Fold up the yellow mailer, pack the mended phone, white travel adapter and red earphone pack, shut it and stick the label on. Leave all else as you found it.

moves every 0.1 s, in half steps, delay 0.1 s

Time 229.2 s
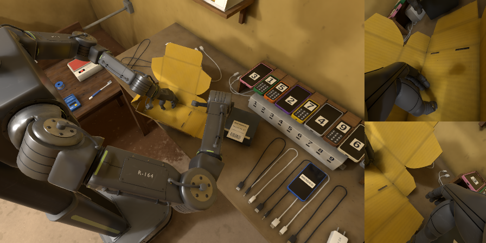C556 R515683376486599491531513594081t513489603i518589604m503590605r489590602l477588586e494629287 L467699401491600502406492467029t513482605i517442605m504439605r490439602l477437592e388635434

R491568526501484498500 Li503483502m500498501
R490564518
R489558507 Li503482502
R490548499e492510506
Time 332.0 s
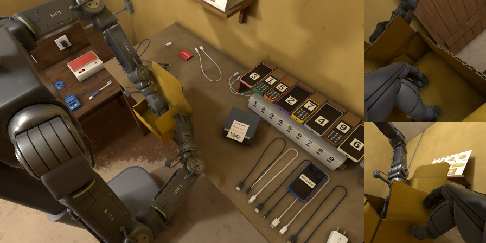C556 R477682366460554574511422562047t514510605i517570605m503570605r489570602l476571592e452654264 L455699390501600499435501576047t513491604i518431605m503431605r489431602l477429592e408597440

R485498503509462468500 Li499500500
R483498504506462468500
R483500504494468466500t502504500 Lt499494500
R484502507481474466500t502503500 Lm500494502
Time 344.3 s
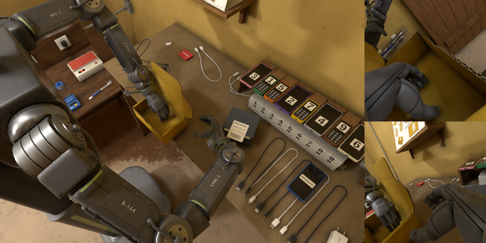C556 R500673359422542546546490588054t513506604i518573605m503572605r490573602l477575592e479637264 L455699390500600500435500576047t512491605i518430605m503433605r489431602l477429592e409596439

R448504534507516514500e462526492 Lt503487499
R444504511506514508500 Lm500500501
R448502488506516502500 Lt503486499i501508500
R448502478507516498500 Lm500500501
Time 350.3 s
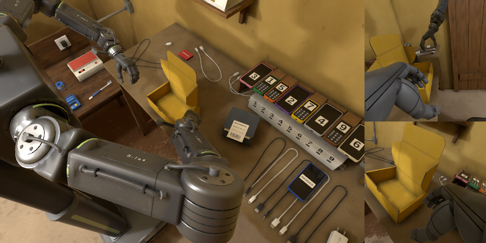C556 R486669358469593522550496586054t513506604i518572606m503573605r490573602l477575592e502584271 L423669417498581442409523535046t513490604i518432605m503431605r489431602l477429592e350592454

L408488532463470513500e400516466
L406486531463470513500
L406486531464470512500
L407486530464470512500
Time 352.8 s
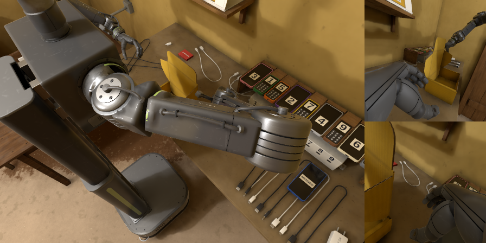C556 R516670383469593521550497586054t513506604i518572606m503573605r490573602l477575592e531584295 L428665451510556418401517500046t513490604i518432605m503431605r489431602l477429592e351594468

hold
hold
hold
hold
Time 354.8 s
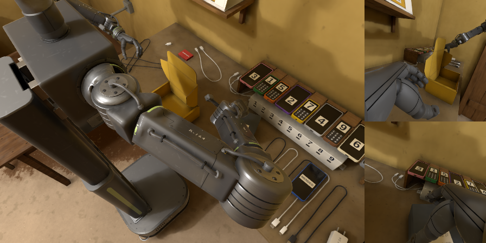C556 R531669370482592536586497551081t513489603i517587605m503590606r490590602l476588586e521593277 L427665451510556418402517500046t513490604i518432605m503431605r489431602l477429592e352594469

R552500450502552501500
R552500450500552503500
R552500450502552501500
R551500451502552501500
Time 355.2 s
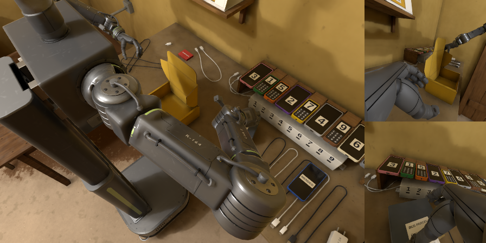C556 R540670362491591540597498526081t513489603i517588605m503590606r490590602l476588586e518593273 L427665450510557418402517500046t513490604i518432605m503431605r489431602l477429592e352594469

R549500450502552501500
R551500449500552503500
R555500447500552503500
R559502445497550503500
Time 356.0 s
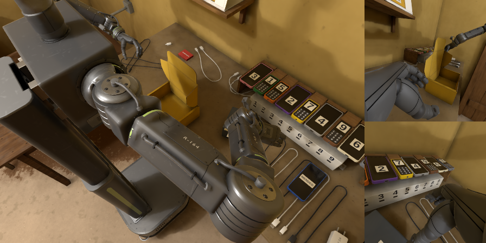C556 R561671344510593535595502468081t513489603i517588605m503590606r490590602l476588586e517593272 L427665450510557418402517500046t513490604i518432605m503431605r489431602l477429592e352594469

R592508421476544514500
R595508421474542515500
R594510419474542515500e532496540
R595510418473542517500e536494548
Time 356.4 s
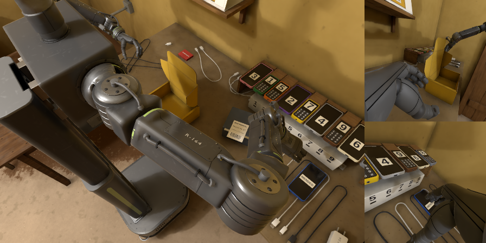C556 R574672332509597522586504449081t513489603i517588605m503590606r490590602l476588586e519593274 L427665450510557418402517500046t513490604i518432605m503431605r489431602l477429592e352594469

R596512419473542517500
R595518421473540514500
R582540430477534512500
R565564445481528510500
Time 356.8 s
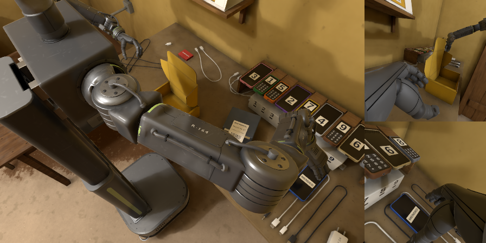C556 R589675319503600507572503431081t513489603i517588605m503590606r490590602l476588586e525593282 L427665450510557418402517500046t513490604i518432605m503431605r489431602l477429592e351595469

R541586464
R521594481
R506572492
R500542497
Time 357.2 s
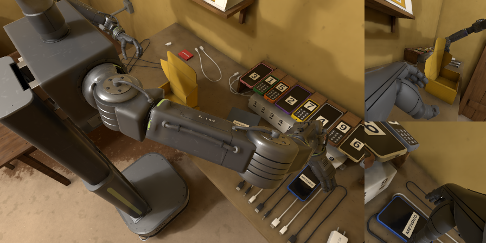C556 R596689314499600501565501424081t513489603i517588605m503590606r490590602l476588586e530600296 L427665451510557418402517500046t513490604i518432605m503431605r489431602l477429592e351595469

R497516497498500499500
hold
hold
hold
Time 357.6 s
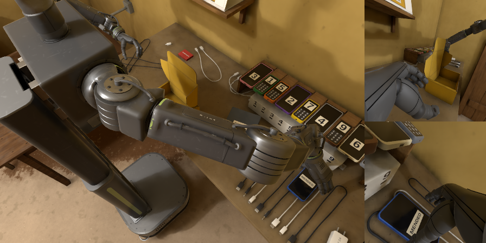C556 R595692313500600500565500424081t513489603i517588605m503590606r490590602l476588586e530601297 L427665450510557418402517500046t513490604i518432605m503431605r489431602l477429592e351594468

R499500502
hold
R497506500t500506502i500495501m500495500r500495500l501497502
R494518501500502500500i500495501
R493528502t500505501i500497500
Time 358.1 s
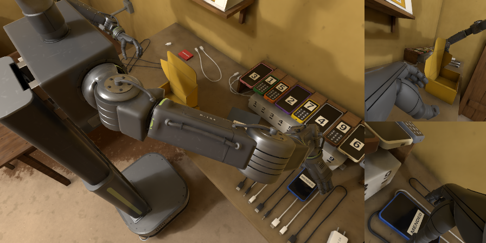C556 R595692314500600500565500424081t513492604i517584606m503587606r490587603l476587586e531602297 L427665450510557418402517500046t513490604i518432605m503431605r489431602l477429592e351595469

R493532502t500504501i500504499m500501500r500498500l500497501
R494532501t500515502i500499500m500498500l500498501
R497530500t500500499i500502499e502516523
R497524500t500510501i500498500m500497500e503512521
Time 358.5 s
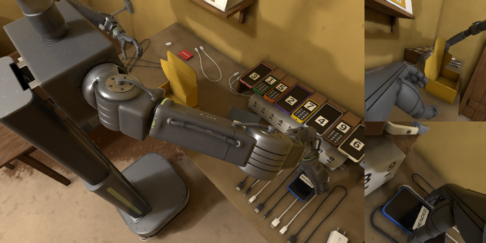C556 R595698314500600500564500424068t513502606i517581607m503584606r490584602l477584588e531605300 L427665450510557418402517500046t513490604i518432605m503431605r489431602l477429592e351594469

Rt500512500i500496501m500496500r500497500l500498501
R498506499t500494499i500502499m500499500r500499500l499500500
Rt500490498
Rt500488498m500501500r500501500l500501500
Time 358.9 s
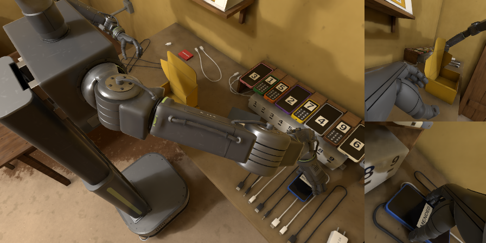C556 R595699314500600500564500423069t513501606i517582606m503582605r490583602l476583588e531606302 L427665451510557418402517500046t513490604i518432605m503431605r489431602l477429592e351594469

Rt500495499
Rt500499500
Rt500506500i500495500m500495500r500496500l500498501
R500500497t500506500l500496502
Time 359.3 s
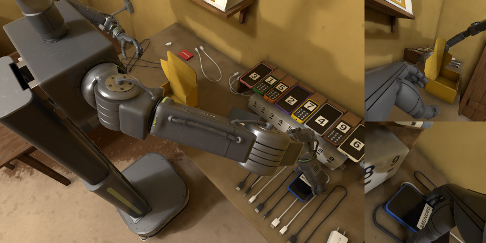C556 R595699314500600500564500423076t513494604i517583605m503583605r490583602l477583589e531606302 L427665451510557418402517500046t513490604i518432605m503431605r489431602l477429592e351594469

Rt500505500i500495500r500496500l500496502
R498498499t500505500i500502500m500495500r500496500l500496502
R497490500t500505500m500494500r500496500l500497501
R497478500t500502500i500499500m500499500r500495500l500497501
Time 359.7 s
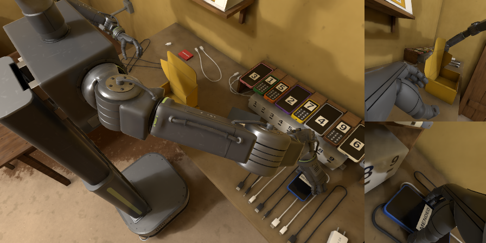C556 R595699314500600500564500423067t513500604i517580605m503579605r490578602l477578591e531606302 L427665450510557418402517500046t513490604i518432605m503431605r489431602l477429592e351594469

R498458499t500513501i500491501m500498501r500499500
R498438499t501526499i500485500m500495500r500498500
R498420499t501533497i500483500m500492500r500496500
R498412499m500491499
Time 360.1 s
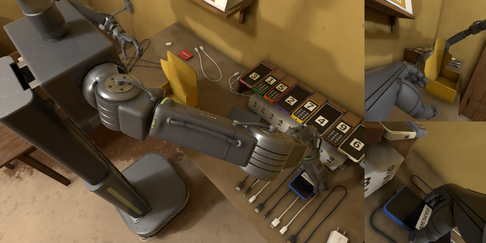C556 R595693314500600500564500424063t513502605i517578605m503578605r489578602l477576591e531603299 L427665450510557418402517500046t513490604i518432605m503431605r489431602l477429592e351594469

R498410499t501531496i500482500m500490499r500495500l500499500
R498410499
R497424500m500491499r501494500
hold
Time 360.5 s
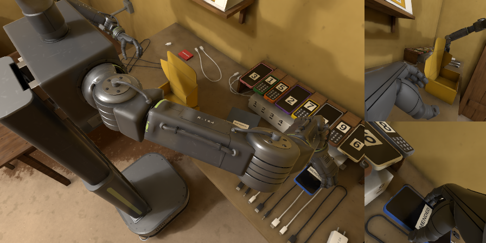C556 R595680314500600500564500423062t514503605i518578605m503578605r489578602l477574592e529596292 L427665450510557418402517500046t513490604i518432605m503431605r489431602l477429592e351594469

R497474500
R498490499
hold
hold
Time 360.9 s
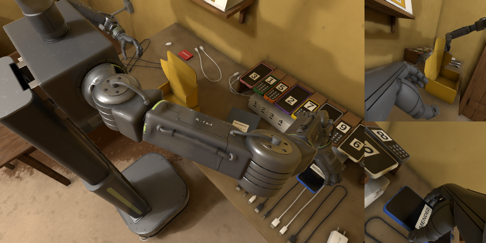C556 R595675314500600500564500424062t514503605i518578605m503578605r490578602l477574591e528594289 L427665450510557418402517500046t513490604i518432605m503431605r489431602l477429592e351594469

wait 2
Rt499531495
R496496499
R494496498
hold
R497496497t500529497
Rt499527497i499484500m501492500r500495500
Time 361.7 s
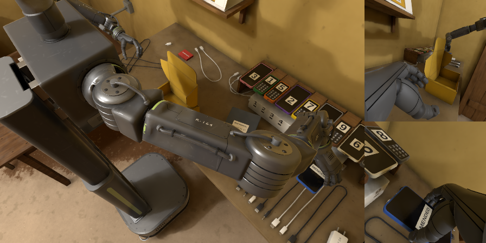C556 R594675314500600500564500423062t513503605i518578605m503578605r490578602l477574591e528594289 L427665450510557418402517500046t513490604i518432605m503431605r489431602l477429592e351594469

Rt499526498i499485500m501493500
hold
Rt500525498i500486500
Rt500529497i500484500m500492500 B494494500
Rt501531496i500483499 B484484500
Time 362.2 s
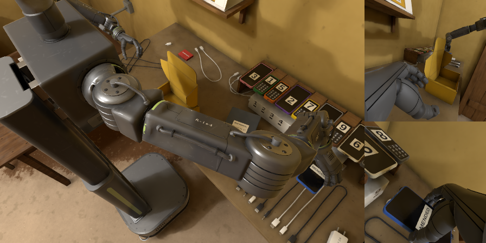C556 R595675313500600500564500423063t513502605i517577605m504578605r489578602l477574591e528594288 L427665450510556418402517500046t513490604i518432605m503431605r489431602l477429592e351594468

Rm500491499r500494500 B473472500
Rt501532496 B465464499
B461459499
Rt501531496i500484500m500492499 B460458499
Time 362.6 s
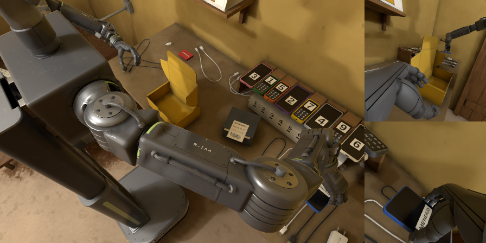C556 R593675296500600500564500423063t513502605i517577605m503577605r489577602l477574591e527594274 L426665433510556418402517500046t513490604i518432605m503431605r489431602l477429592e350594454

Rt501530496 B463462500
B470469500
Rt501528497i500485500m500493500r501495500 B480479500
B491491500
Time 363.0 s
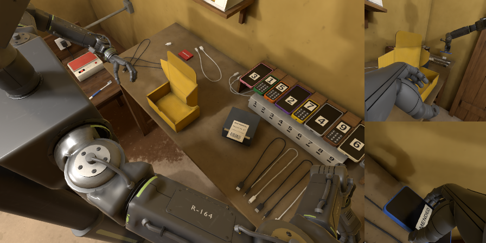C556 R592675274500600500564501423063t513502605i517577605m503577605r489577602l477574591e525594252 L425665411510557418402517500046t513490604i518432605m503431605r489431602l477429592e349594432

Rt500525498i500486500
Rt500524498
Ri500487500
Rt500526497i500485500
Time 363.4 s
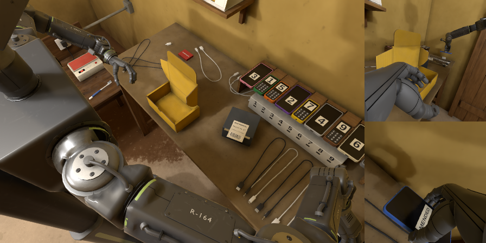C556 R592675275500600500564500423063t513502605i518577605m503578605r490577602l477574591e525594249 L424665412510556418401517500046t513490604i518432605m503431605r489431602l477429592e349595429

hold
hold
Rt500525498i499486500
Rt499523499i499487501m501494500
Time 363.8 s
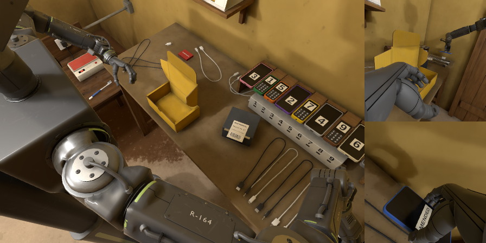C556 R591675273500600500564500423063t513502604i518577605m503578605r490577602l477574591e525594249 L424665410510557418402517500046t513490604i518432605m503431605r489431602l477429592e349594429

Rt499521499i500488501r500496500
Rt499520499i500489500
Rt500526498i500486500r500495500
Rt501531496i499484499m500492499
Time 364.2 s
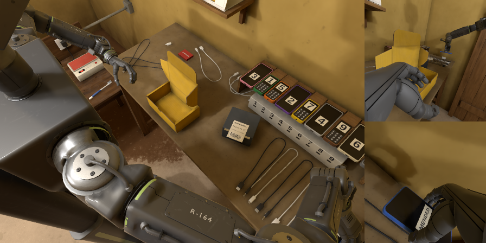C556 R591675274500600500564500423063t513502604i517577605m504577605r490577602l477574591e525594249 L424665411510557418402517500046t513490604i518432605m503431605r489431602l477429592e349594429

Rt501532496
R483496512502492501500t501531496r501494500
R452494536505478504500t501529497i500485500
R422492560508464506500t500526498i500486500m500493500r501495500
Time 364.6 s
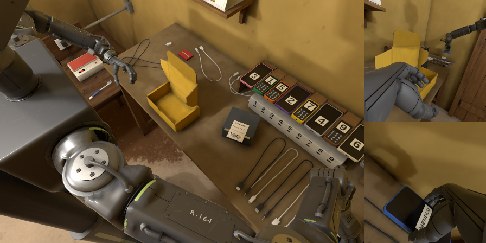C556 R591675274499600500566501425063t513502604i517577605m503577605r490577602l477574591e525594249 L424665411510557418402517500046t513490604i518432605m503431605r489431602l477429592e349594429

R400492576509456508500t500524498i500487500m500494499
R391490581511450509500t500523499i500488501m500495500
R387490586511448509500t500522499
R389492587509448510500i500488500
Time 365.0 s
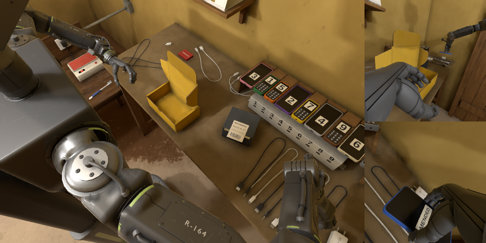C556 R576674286495600504581506442063t513502605i517577605m503578605r490577602l477574591e522593243 L424665411510557418402517500046t513490604i518432605m503431605r489431602l477429592e349594429

R389492587509448510500t501529497i500484500m500492500
R387492586511448512500t501531496i500483499m500492499e498494496
R387490586512448510500t501532496r500494501
R387492586512448510500
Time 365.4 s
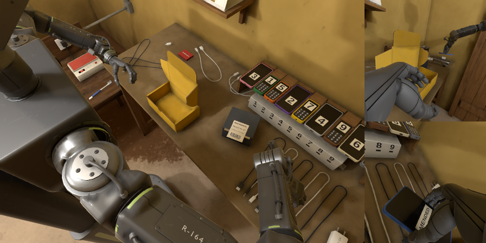C556 R559673299489599507593513467063t513502605i517577605m503577605r490577602l477574591e520593240 L424665411510557418402517500046t513490604i518432605m503431605r489431602l477429592e349594429

R387492586509448510500t501531497
R386494587508448509500t501529497i499484500r500496500
R386496587505446507500i499485500
R385498589503446505500m500493500
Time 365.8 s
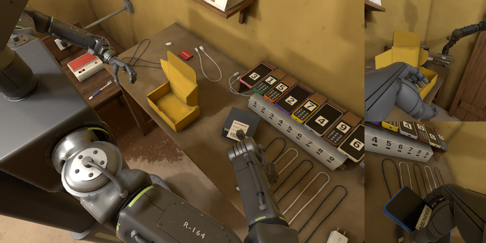C556 R541672313482598507598518494063t513502605i517577605m503577605r489577603l477574591e521593241 L424665411510557418402517500046t513490604i518432605m503431605r489431602l477429592e349594429

R386500587500446503500e536508569
R386502587499446502500e539510584
R387502586497446500500i500484500e539512597
R386504584497446500500e535514608
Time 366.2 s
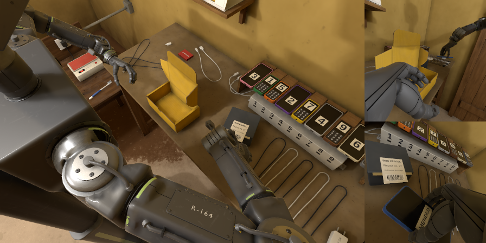C556 R524673327480598501595519523063t513502605i517577605m503577605r489577602l477574591e526595251 L424665411510557418402517500046t513490604i518432605m503431605r489431602l477429592e349595429

R387504586496448499500t500530496m501492499
R387504586496448499500
R388504584496448499500
R386504584497446500500t500529497e507512641
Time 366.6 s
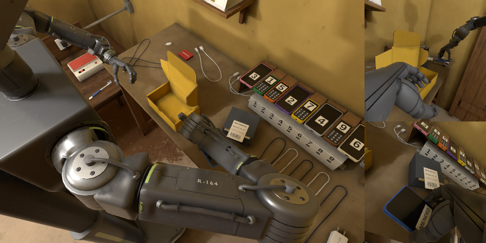C556 R504674342482598492584520551063t513503605i517577605m504578605r489578602l477574591e532598274 L424665411510557418402517500046t513490604i518432605m503431605r489431602l477429592e349594429

R387504583497446500500t500526497i500484500m500493499e498496652
R387504586497450497500e488490662
R390504591497456497500t500524498i500486500m500493500e473480670
R395504598498466499500r501496500e455474673
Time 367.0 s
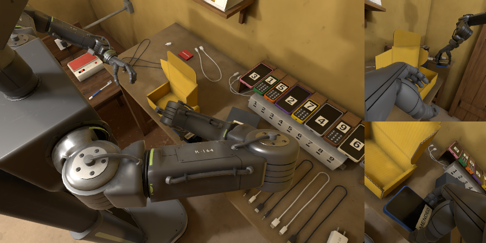C556 R489675354485598486569520570063t513502605i517577605m503578605r489578602l477574591e532599292 L424665411510557418402517500046t513490604i518432605m503431605r489431602l477429592e349594429

R406504604500478500500t500523498i500487500m500494500e442472663
R412504606500488500500e435486644
R416504610e430502624
R423502611503498500500t499522499e426516608
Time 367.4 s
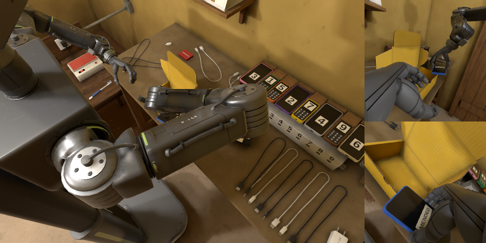C556 R474676370488598483560521578063t513502604i517577605m503578605r490578602l477574591e524595318 L424665411510556418402517500046t513490604i518432605m503431605r489431602l477429592e349594429

R435504612505500497500e425524594
R460508607512500492500t499521499e434524573
R498512600523500485500t500525498i500486500e452522548
R526526581529500480500t501529497i500484500m500492499r500495500e471534523
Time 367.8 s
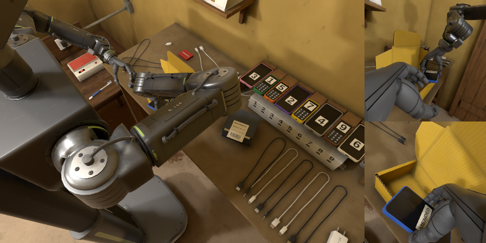C556 R465677390491599487560515579063t512502604i517577605m503578605r490577602l477574591e511599336 L424665411510556418402517500046t513490604i518432605m503431605r489431602l477429592e349594429

R538546558528500482500t501530497
R533564535522500487500t501529497e485566496
R520580517e486582486
R510582503e484580484
